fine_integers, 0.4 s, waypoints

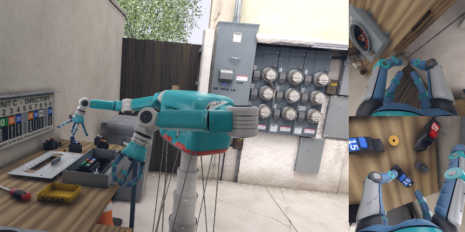R 580 -556 98, 32 1 -95, 6 -100 1, 55, tips 0 -34 123, 96 0 109, 0 34 123, -92 0 112. L 501 391 184, 42 9 -90, -45 -85 -29, 27, tips 0 21 123, 21 0 123, 0 -20 123, -21 0 123. Base. Camera 693 1050 521, -47 -87 -17, -88 46 9
57979,-55599,9810,30953,924,5143,5486,0,-3383,12298,9581,0,10859,0,3443,12325,-9196,0,11224,50148,39059,18410,-27775,7613,-5678,2738,0,2065,12336,2080,0,12321,0,-2013,12284,-2081,0,12321,0,0,0

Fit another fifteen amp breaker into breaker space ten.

58217,-55214,6363,30801,-331,5142,5498,0,-3380,12298,9589,0,10851,0,3452,12319,-9590,0,10832,50152,39056,18406,-27773,7613,-5683,2825,0,2128,12261,2065,0,12280,0,-2047,12296,-2066,0,12279,19,-1,0
